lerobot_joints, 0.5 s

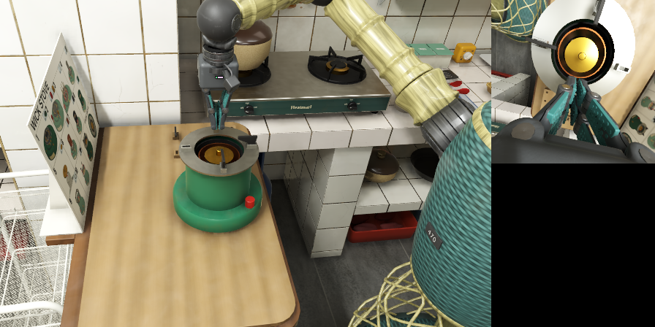R joints 134 55 65 110 -63 -93 -39, 644 -278 222, 0 0 -100, 100 -1 0, 4. Torso joints 501. Camera 756 587 800, -16 -76 -63, -98 16 6
{"j1.pos": 134.2, "j2.pos": 54.7, "j3.pos": 64.7, "j4.pos": 110.1, "j5.pos": -63.0, "j6.pos": -93.2, "j7.pos": -38.8, "grip.pos": 4, "t1.pos": 501.0}

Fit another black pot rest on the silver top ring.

{"j1.pos": 133.7, "j2.pos": 54.9, "j3.pos": 64.0, "j4.pos": 110.6, "j5.pos": -63.6, "j6.pos": -92.3, "j7.pos": -38.9, "grip.pos": 0, "t1.pos": 500.6}
